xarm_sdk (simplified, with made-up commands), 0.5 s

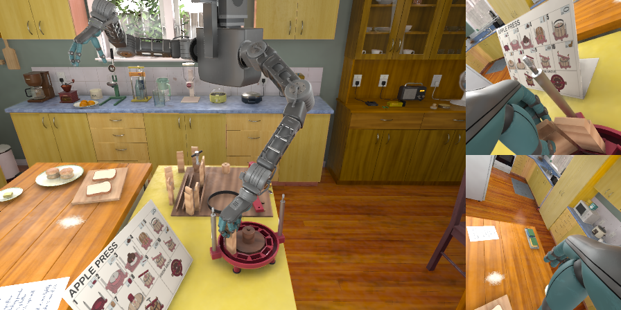R 602 -198 1525, 0 0 -100, 100 0 0, 96, tips 15 -12 123, 21 106 124, 4 106 125, -13 107 122. L 539 519 1010, -1 -1 -100, -98 19 1, 23, tips 15 -27 124, 24 -65 125, 7 -65 125, -10 -43 57. Base. Camera 1124 1054 1692, -67 -60 -44, -67 74 0
right.set_servo_cartesian([601.8, -198.3, 1525.0, -180.0, 0.0, 90.0])
right.set_gripper_position(850)
right.move_thumb(14.9, -12.0, 123.1)
right.move_index(21.1, 105.6, 124.2)
right.move_middle(3.9, 106.3, 125.3)
right.move_ring(-12.5, 106.7, 121.6)
left.set_servo_cartesian([538.9, 518.6, 1009.8, 179.6, -0.8, -101.1])
left.set_gripper_position(200)
left.move_thumb(14.7, -27.1, 124.3)
left.move_index(23.9, -64.5, 125.0)
left.move_middle(6.7, -64.9, 125.2)
left.move_ring(-9.8, -42.6, 57.4)
base.move(0.0, 0.0, 0.0)

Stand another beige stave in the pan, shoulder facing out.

right.set_servo_cartesian([601.8, -198.2, 1525.0, -180.0, 0.0, 90.0])
left.set_servo_cartesian([539.3, 518.6, 1036.5, 179.6, -0.8, -101.1])
left.set_gripper_position(223)
left.move_thumb(14.8, -25.4, 124.3)
left.move_index(23.9, -67.8, 124.9)
left.move_middle(6.7, -67.6, 125.2)
left.move_ring(-9.8, -40.7, 64.9)
